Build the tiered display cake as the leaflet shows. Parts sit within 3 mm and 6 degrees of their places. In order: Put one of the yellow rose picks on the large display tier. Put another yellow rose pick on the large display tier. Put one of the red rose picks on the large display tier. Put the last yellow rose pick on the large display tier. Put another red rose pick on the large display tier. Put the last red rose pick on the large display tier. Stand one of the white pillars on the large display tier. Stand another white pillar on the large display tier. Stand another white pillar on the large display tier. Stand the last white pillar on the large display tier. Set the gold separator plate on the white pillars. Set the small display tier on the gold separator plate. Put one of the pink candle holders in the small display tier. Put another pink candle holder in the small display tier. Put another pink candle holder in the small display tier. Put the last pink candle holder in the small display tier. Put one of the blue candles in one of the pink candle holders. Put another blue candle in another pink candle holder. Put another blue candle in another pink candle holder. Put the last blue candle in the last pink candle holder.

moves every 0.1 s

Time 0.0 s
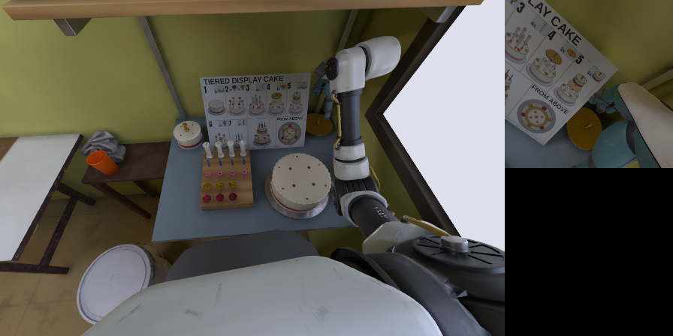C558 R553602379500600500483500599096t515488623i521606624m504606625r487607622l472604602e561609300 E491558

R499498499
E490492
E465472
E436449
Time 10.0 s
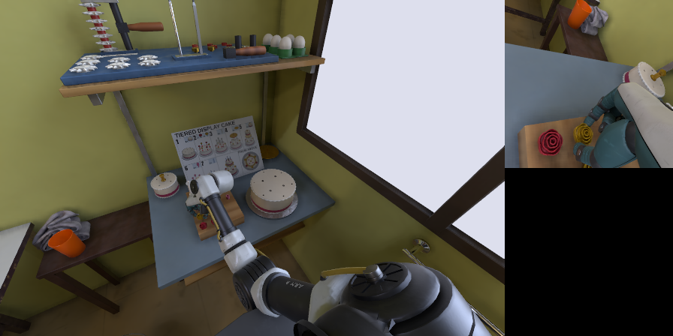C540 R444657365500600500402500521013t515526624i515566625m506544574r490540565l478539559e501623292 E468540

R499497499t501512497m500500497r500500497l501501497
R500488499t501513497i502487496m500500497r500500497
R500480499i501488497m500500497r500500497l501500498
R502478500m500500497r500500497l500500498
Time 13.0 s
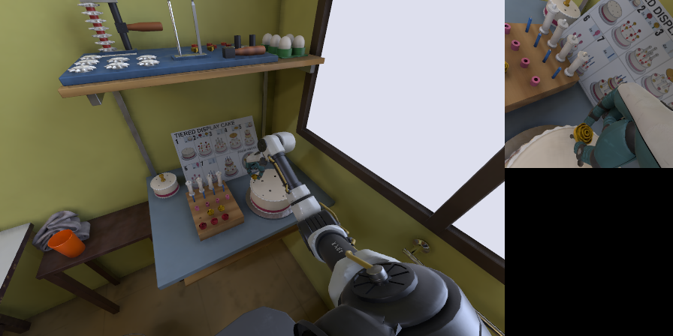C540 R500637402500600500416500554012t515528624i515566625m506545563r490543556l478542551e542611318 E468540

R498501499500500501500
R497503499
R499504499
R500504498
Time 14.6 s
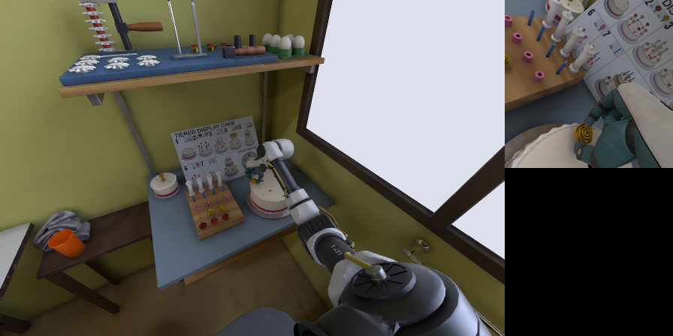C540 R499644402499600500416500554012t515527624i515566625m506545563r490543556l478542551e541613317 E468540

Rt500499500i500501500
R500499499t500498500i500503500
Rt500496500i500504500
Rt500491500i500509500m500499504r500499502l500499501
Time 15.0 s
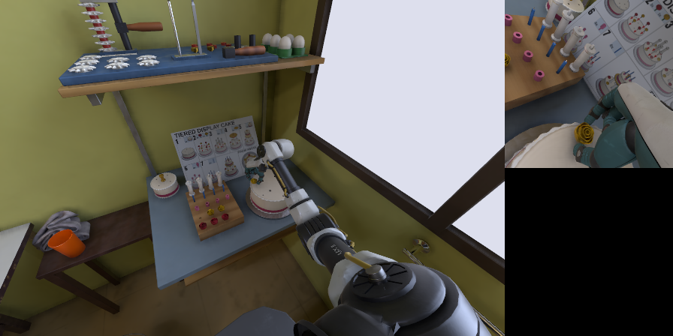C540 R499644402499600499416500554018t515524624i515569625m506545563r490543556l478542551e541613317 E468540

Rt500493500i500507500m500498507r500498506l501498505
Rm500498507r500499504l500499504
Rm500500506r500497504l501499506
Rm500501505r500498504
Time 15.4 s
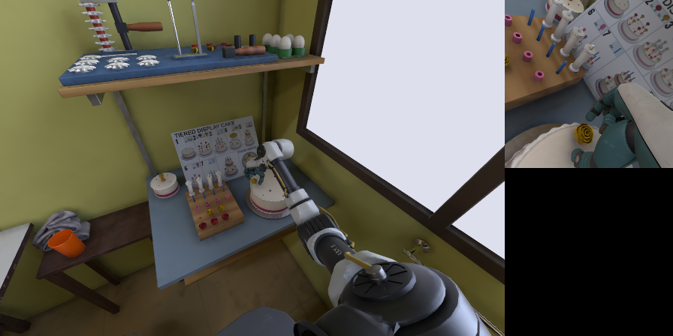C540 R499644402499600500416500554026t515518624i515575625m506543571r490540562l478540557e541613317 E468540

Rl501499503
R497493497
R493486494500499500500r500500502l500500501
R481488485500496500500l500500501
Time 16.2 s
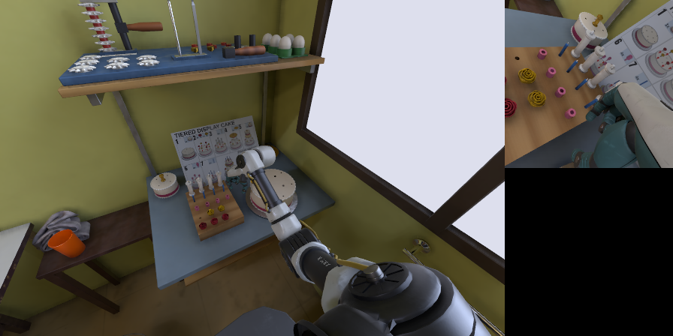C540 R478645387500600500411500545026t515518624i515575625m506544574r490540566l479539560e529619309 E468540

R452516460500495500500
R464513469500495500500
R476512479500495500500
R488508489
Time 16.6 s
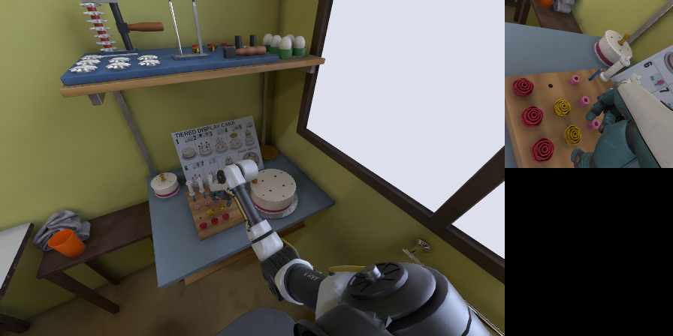C540 R465651376500600500408500538026t515518624i515576625m506544574r490540566l479539560e517625299 E468540

R496503496500499500500
hold
hold
R500506499t500502500i500498500
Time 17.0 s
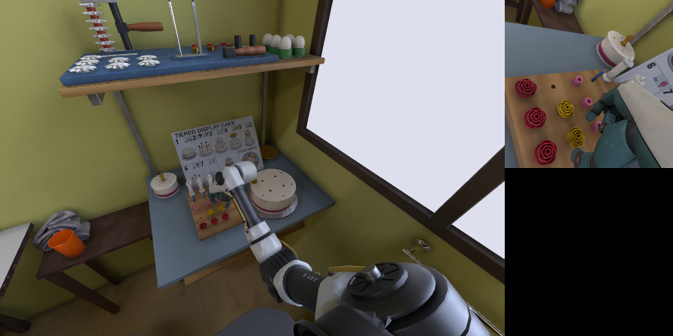C540 R464652375500600500408500538026t515518624i515575625m506544574r490540566l479539560e516625298 E468540

R501513499t500505500i500495500
R501513498
R500508499t500504500i500495500
R499503499t500504500i500495500
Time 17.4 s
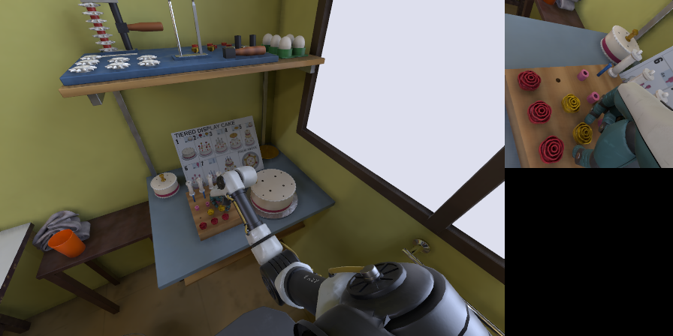C540 R465657375500600500408500538018t515523624i516570626m506544574r490540566l479539560e517626297 E468540

Ri500495500
Rt500504500i500495500
Rt500504500i500495500
Rt500501500i500498500
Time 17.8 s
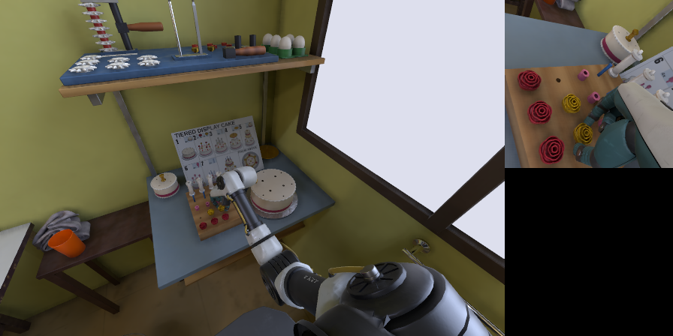C540 R465657375500600500408500538014t515526625i515566626m507544574r490540566l479539560e517626297 E468540

Rt500505499i500494498m500500499r500500499l500500499
Rt500510497i501489496m500500497r500500497l500500497
R500497499t501513497i502488496l501500497
R500489499m500500497r500500497
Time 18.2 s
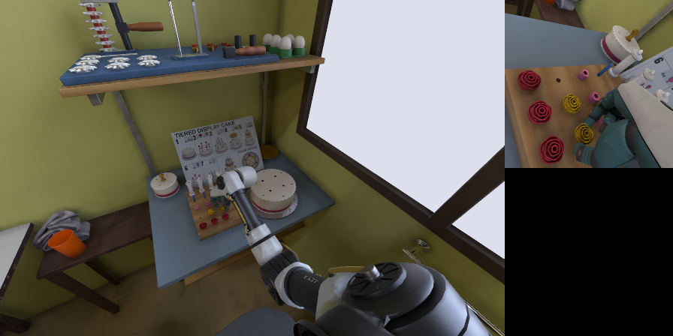C540 R465657375500600500408500538012t515526624i516564625m507544571r490540563l479539557e517626297 E468540

R500481499t501514497i502488497m500500497r500500497l501501498
R503479500m500500497l501500498
R509482502500501500500t501513497m500500497r500500497l500500498
R521480508500503500500m500500497r500500497l500500498
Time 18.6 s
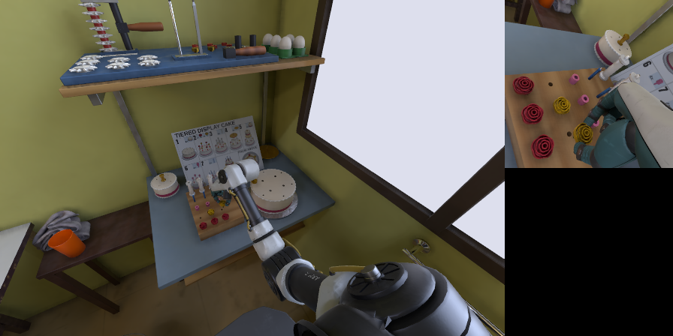C540 R467649377500600500408500539012t515527624i516565625m507544567r490540560l479540555e518625299 E468540

R533475514500504500500
R543468519500505500500m500500497r500501497l500501498
R549465522500506500500
R552467527500507500500
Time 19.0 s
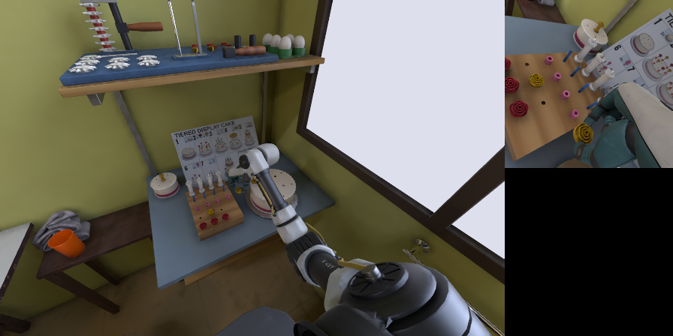C540 R486637385500600500411500546012t515527624i516565625m507544564r490541557l479541552e533621308 E468540

R555473531500508500500m500501498r499501499l500501499
R554483534500511500500
R554492537500513500500
R553499539500515500500r500502499
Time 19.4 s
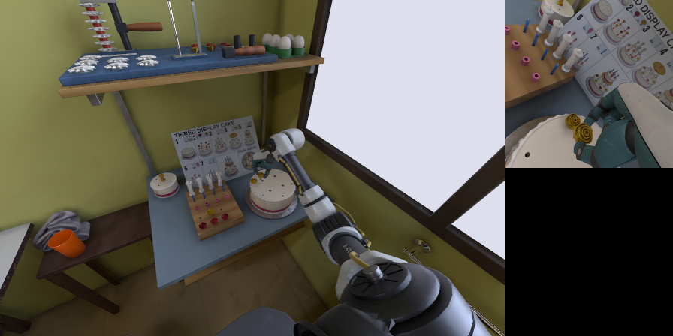C540 R509631401500600500420500560013t515527624i516565625m507545563r490542556l478542552e551610316 E468540

R552503540500516500500
R548508537500516499500
R542510534501515499500
R530510524501511499500
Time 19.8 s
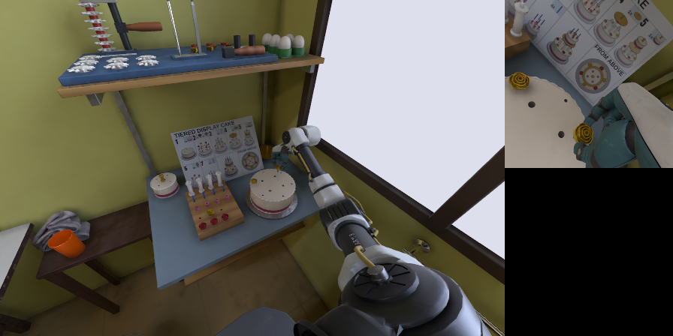C540 R528635417500600499436501577013t515527624i516565625m507545563r490543556l478542551e555603322 E468540

R518508514501507499500
R508504505
R501500500501501500500
hold
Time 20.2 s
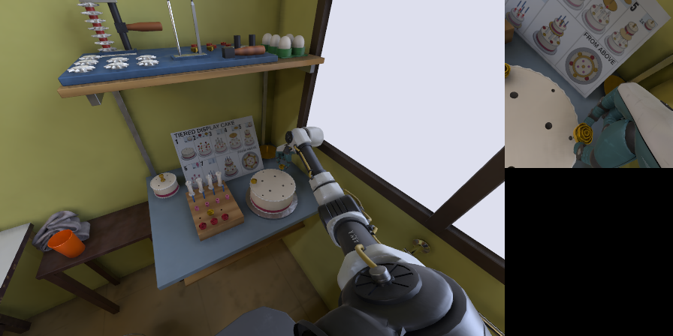C540 R532637419500600500439500579013t515527624i516565625m507545563r490543556l478542551e554601323 E468540

hold
R500499499
R499501499
R499502498
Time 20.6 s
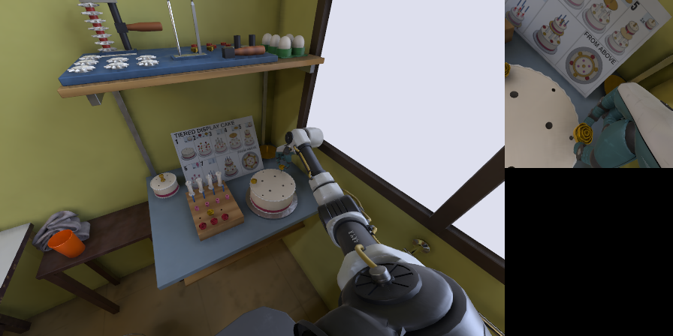C540 R532638420500600500439500579013t515527624i516565625m507545563r490543556l478542551e554601323 E468540

R499503498
R499504498
R499504498
R499504498
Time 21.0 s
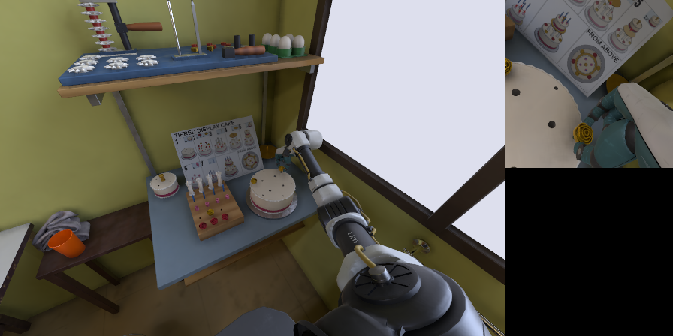C540 R532640419500600500439500579013t515527624i516565625m507545563r490543556l478542551e554602323 E468540

R500504498
R500504498
R500504498
R499504498
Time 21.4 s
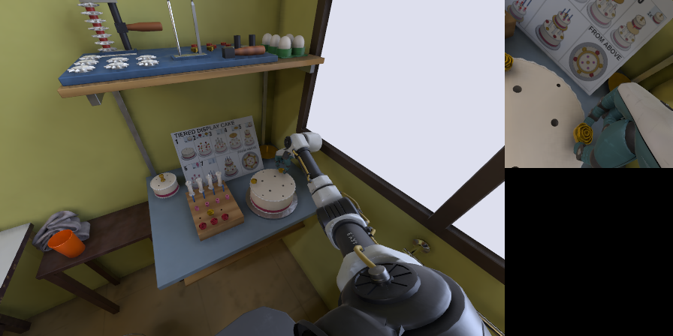C540 R532643419500600500439500579013t515527624i516565625m507545563r490543556l478542551e553603322 E468540

R500503498
R500501498
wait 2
Rt501508498i501492498
Rt500501500i500499500
Rt500498500i500502500
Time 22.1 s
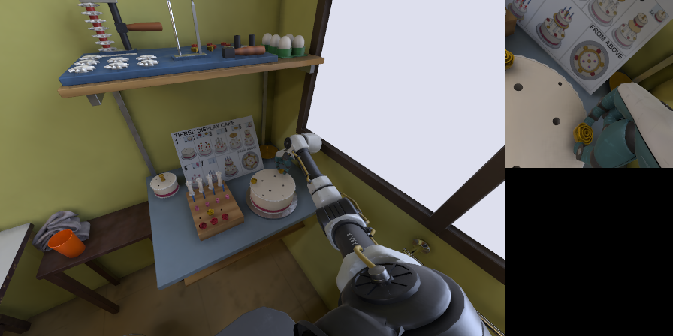C540 R532644419500600500439500579013t515527624i516565626m507545563r490543556l478542551e553603322 E468540

Rt500496500i500504500
Rt500492500i500508500m500499502r500499501l500499501
Rt500492500i500509500m500499506r500499502l500498504
R499498499t500495500i500506500r500498506l500499503
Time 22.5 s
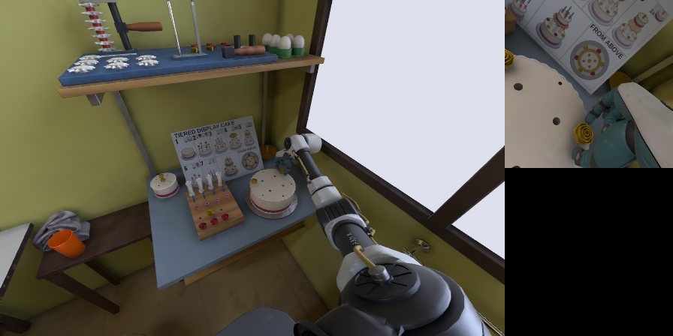C540 R532644419500600500439500579024t515519624i515573626m507544565r490542557l478540553e553603322 E468540

Rt500499500m500500506r500499504l501498503
Rm499500506r500499507l501499504
hold
R499496497m500500503r500499503l500501503
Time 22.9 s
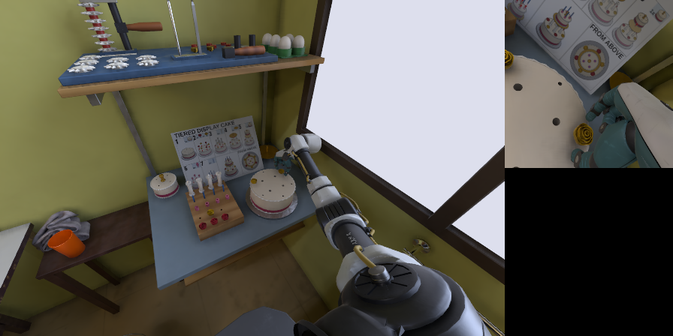C540 R532644419500600500439500579026t515518624i515576626m506544573r490540564l479539558e553603322 E468540

R497492496501499500500r500500502l500500502
R491488493501497499500r500500501
R480486486500494499500
R466483478500491500500
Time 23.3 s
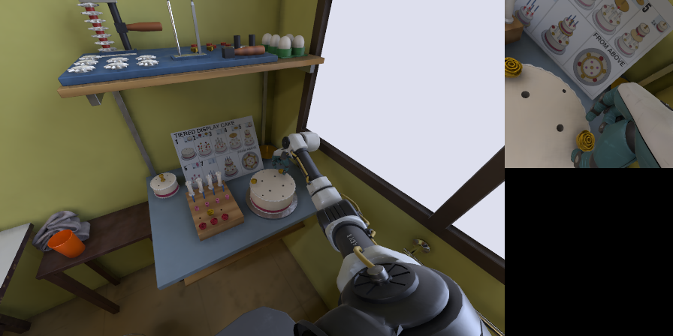C540 R527640417501600500435500576026t515518624i516576626m506544574r490540566l478539560e553604321 E468540

R454482471500488500500
R447483465500487500500
R445487462500487500500
R446494459499487500500
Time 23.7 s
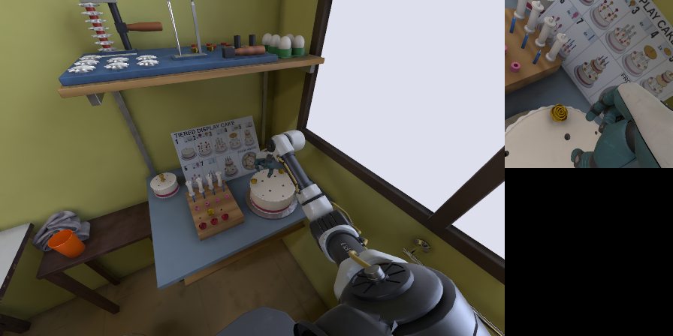C540 R507634403501600501423500564026t515518624i516576626m506544574r490540566l478539560e548611317 E468540

R445502457499488501500
R447510456499489501500
R451515455500489500500
R453518454500488500500
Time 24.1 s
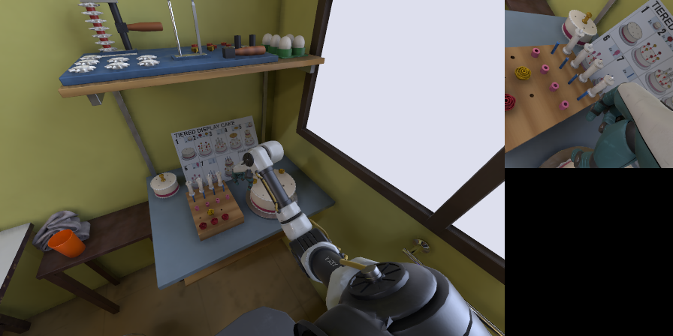C540 R485638386500600501413500550026t515518624i516576626m506544574r490540566l478539560e534621308 E468540

R453519452500486500500
R456519453500485500500
R459518457500485500500
R466516464500487500500
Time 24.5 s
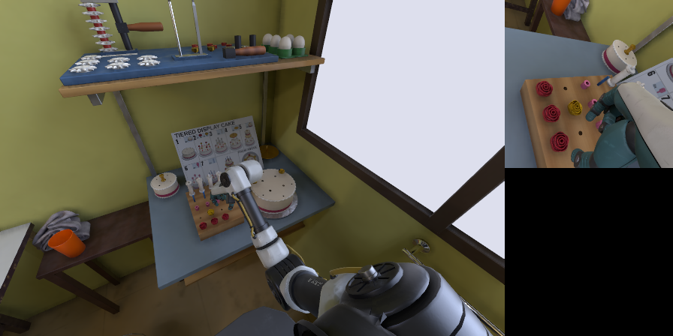C540 R467647367500600501405500531026t515518624i516576626m506544574r490540566l478539560e518628294 E468540

R476513475500491500500
R486510484499494500500
hold
R499500497
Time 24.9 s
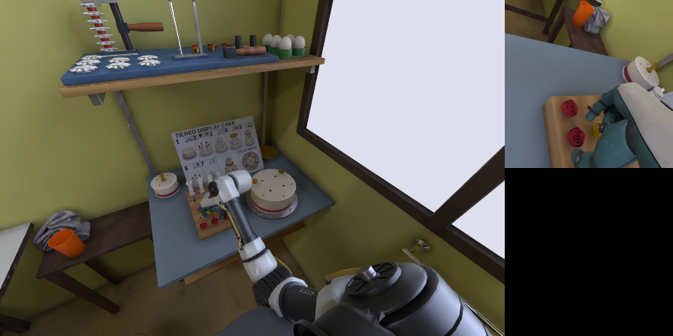C540 R460652359500600500402500521026t515518624i516576626m506544574r490540566l478539560e512629288 E468540

hold
hold
R499506499t500505500i499495500
R499513500
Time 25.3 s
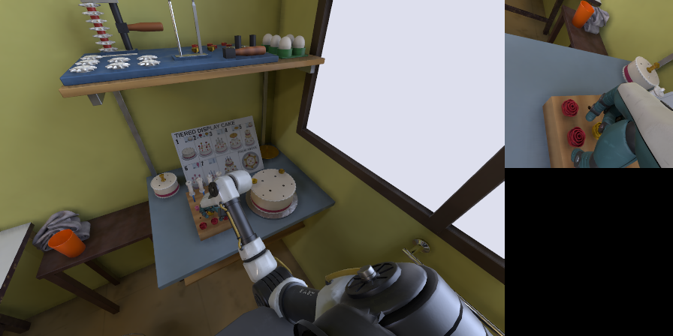C540 R460653359500600500402500521025t515519624i515575626m506544574r490540566l478539560e512629288 E468540

R500513499t500505500i500494500
R500508499t500504500i500494500
R500503499t500504500i500494500
Rt500504500i500494500
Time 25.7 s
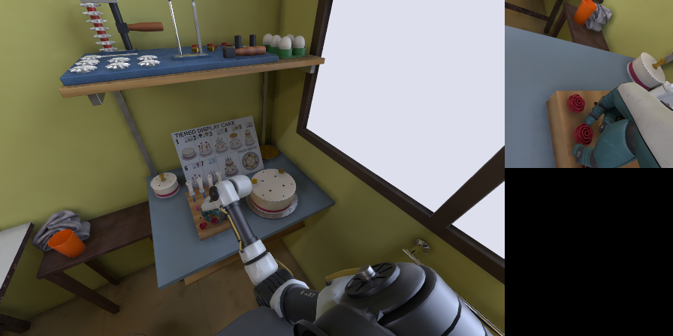C540 R460657359500600500402500521015t515525625i515567626m507544574r490540566l478539560e513629287 E468540

Rt500505500i501494500
Rt500503499i501496499
Rt500508498i501491497m500500498r500500498l501501498
Rt501513496i502487495m500500497r500500497
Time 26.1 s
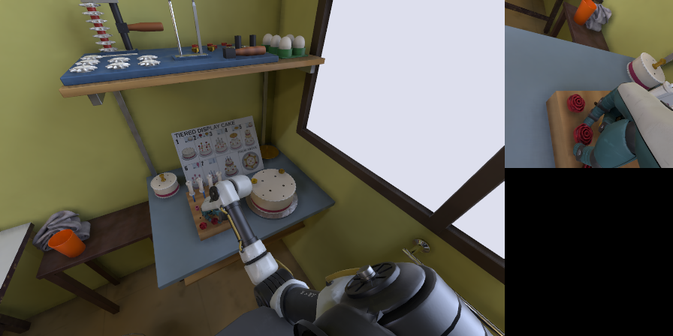C540 R460657359500600500402500521014t515526625i515565626m507544574r490540566l478539560e513629287 E468540

Rt501514496m500500497l501500497
R500497499t502514496i502487496m500500497r500500497l500500497
R500488499m500500497r500500497
R499478499i501487497m500500497r500500497l500500498
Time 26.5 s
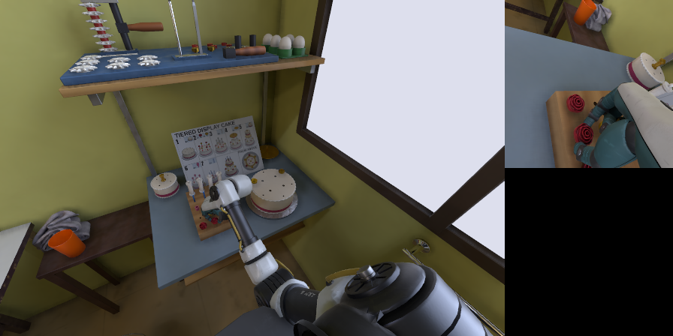C540 R460657359500600500402500521012t515527624i516564625m507544570r490540562l479539556e513629287 E468540

R499469499t501513497m500500497r500500497l501501498
R500467499
R501474501500501500500m500500497r500501497l500501498
R504484506500503500500
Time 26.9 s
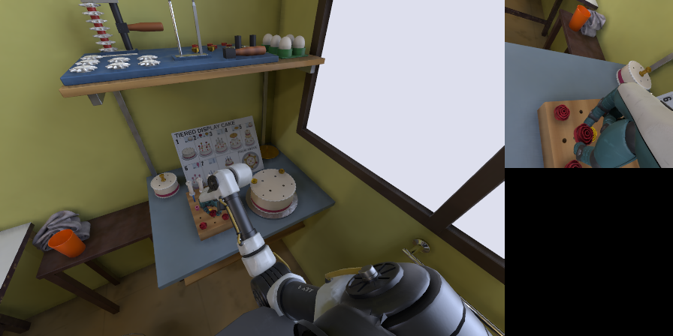C540 R460644360500600500402500522012t515527624i515564626m507544566r490540559l479541553e511627291 E468540

R511490517500506500500m500500497l500501498
R518491529500509500500m500501498r499501499
R526490541500513500500
R531489551500516500500
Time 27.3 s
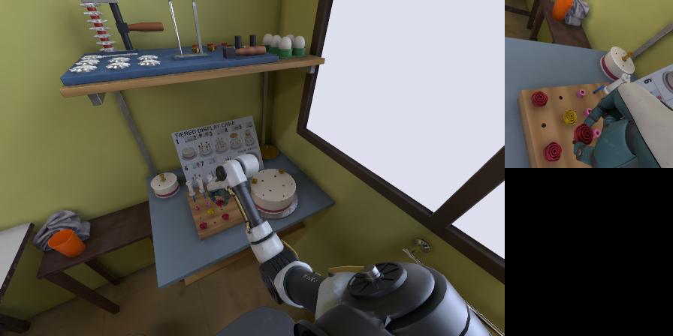C540 R467640372500600500406500534013t515527624i515564626m507545563r490542557l479542551e518625300 E468540

R533489555500518500500r500501499l500500499
R534488555501518500500
R534488555501518500500
R536489555501519500500
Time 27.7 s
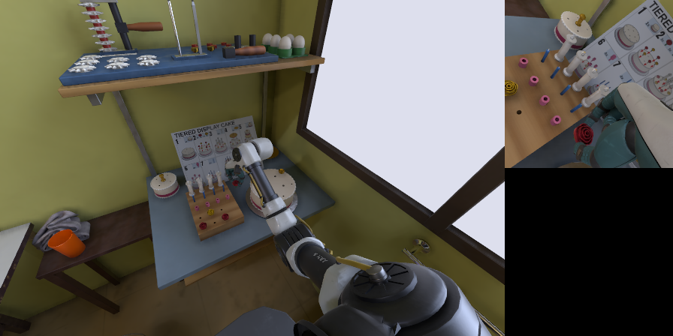C540 R481636395500600499418500557013t515527624i515564626m507545563r490542556l478542551e526616313 E468540

R540491551501518500500
R545494546501516500500
R547498536501513500500
R546501526501511500500
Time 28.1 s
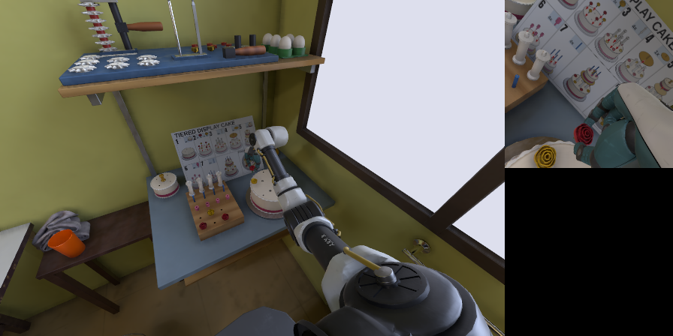C540 R500634415499600499434500575013t515527624i515564626m507545563r490542556l478542551e533606323 E468540

R534504515501507499500
R522506508501504499500
R509504502
hold
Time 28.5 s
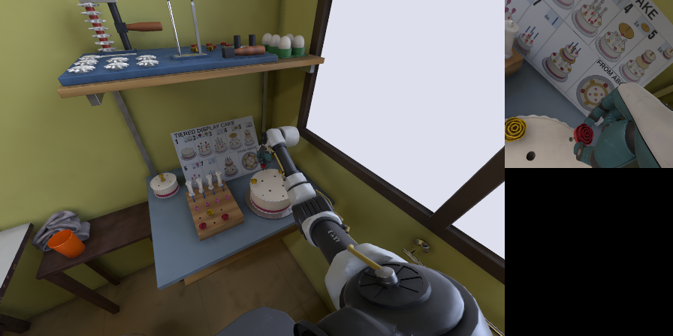C540 R510637421500600500439500579013t515527624i515564626m507545563r490542556l478542551e537603325 E468540

hold
R500498498
hold
R500500498
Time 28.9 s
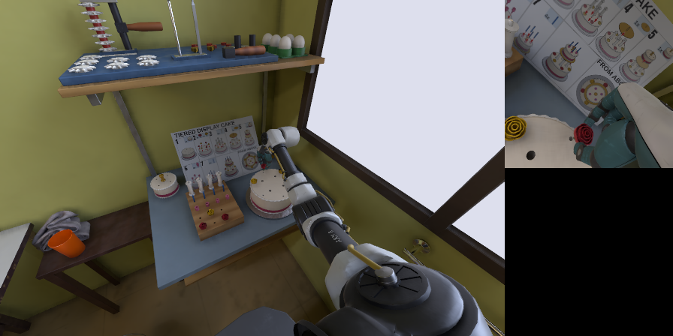C540 R511637421500600500439500579013t515527624i515564626m507545563r490542556l478542551e538603325 E468540

R499503498
R499504498
R500504498
R500503498500500500500
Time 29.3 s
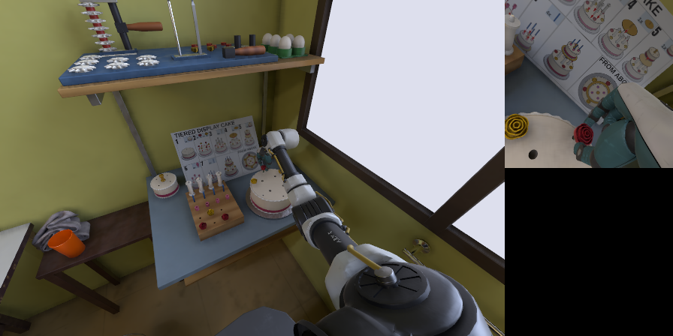C540 R511640420500600500439500579013t515527624i515564626m507545563r490542556l478542551e538604324 E468540

R499504498
R499504498
R500504498
R500503499
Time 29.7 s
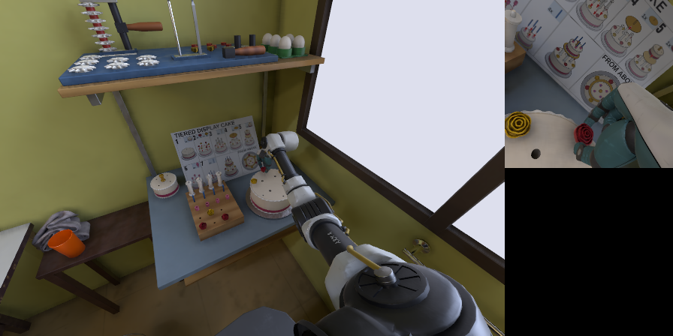C540 R511642420500600500439500579013t515527624i515564626m507545563r490542556l478542551e537605324 E468540

R500504499
R500503498
R500501498
hold
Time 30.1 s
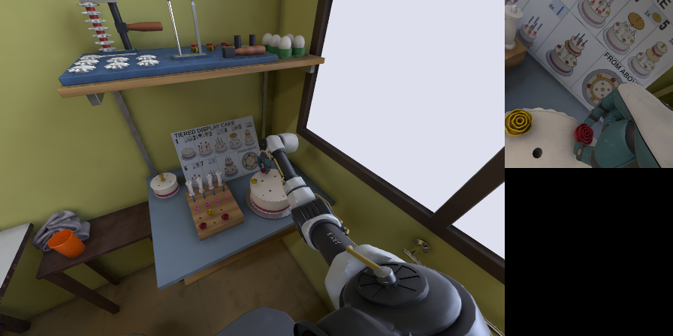C540 R511644420500600500439500579013t515527624i515564626m507545563r490542556l478542551e537605324 E468540

hold
Rt502511498i502489497r500501500
Rt501505499i501495499
Rt500499500i500501500r500499500
Rt500497500i500503500r500499500
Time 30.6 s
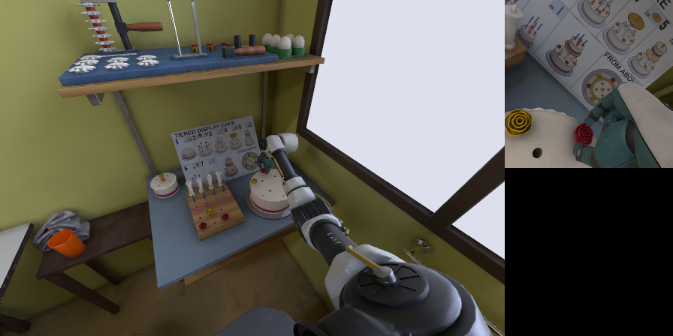C540 R511644420500600500439500579015t515525624i515566626m507545563r490542556l478542550e537605324 E468540

Rt500496500i500505500
Rt500491500i500511500m500499504r500499503l501498502
Rt500494500i500508500m500500506r500499504l500498505
Rt500497500m500500506r500497505l500499504
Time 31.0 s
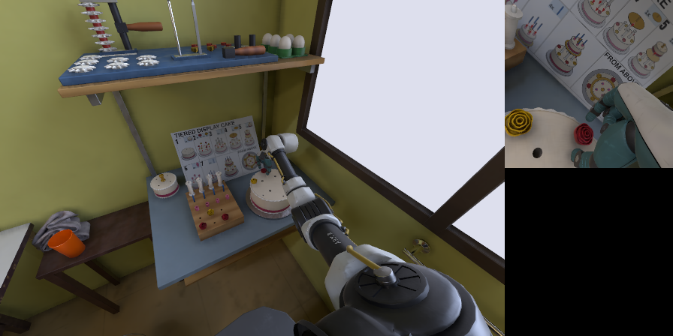C540 R511644420500600500439500579027t515518624i515575626m507545568r490541559l478539554e537605324 E468540

R499498498m499500506r500499506l500499506
Rm499499505
Rr500501503l501500504
R498494498500499500500r500500502
